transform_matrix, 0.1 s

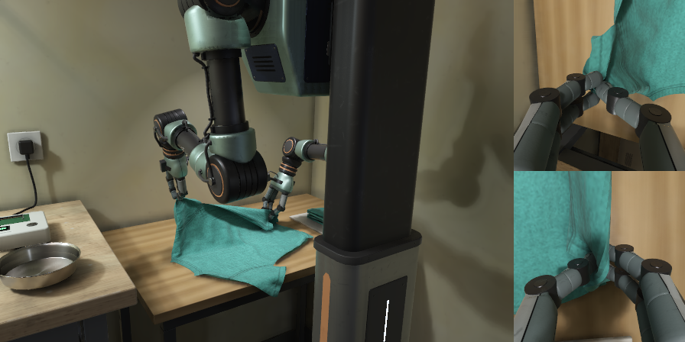R 447 -147 51, 7 38 -92, 100 2 9, 0, tips 0 -8 146, 12 5 147, -12 6 148. L 441 172 172, 37 -20 -91, -93 -1 -37, 0, tips 0 5 146, 12 -5 148, -12 -7 147. Base. Camera -618 576 520, 82 -52 -24, -53 -85 1
right matrix: -0.047 0.996 0.073 0.447 0.926 0.016 0.378 -0.147 0.375 0.086 -0.923 0.051; gripper: 0.000; thumb: 0.000 -0.008 0.146; index: 0.012 0.005 0.147; middle: -0.012 0.006 0.148
left matrix: -0.062 -0.928 0.366 0.441 -0.980 -0.012 -0.198 0.172 0.189 -0.372 -0.909 0.172; gripper: 0.000; thumb: 0.000 0.005 0.146; index: 0.012 -0.005 0.148; middle: -0.012 -0.007 0.147
base: 0.000 0.000 0.000

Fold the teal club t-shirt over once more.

right matrix: -0.048 0.996 0.073 0.447 0.926 0.017 0.378 -0.148 0.375 0.086 -0.923 0.051; thumb: 0.000 0.024 0.126; index: 0.012 -0.018 0.134; middle: -0.012 -0.021 0.133
left matrix: -0.062 -0.928 0.367 0.440 -0.980 -0.012 -0.198 0.172 0.188 -0.372 -0.909 0.173; thumb: 0.000 -0.010 0.138; index: 0.012 0.009 0.141; middle: -0.012 0.006 0.141
base: 0.001 0.000 0.000
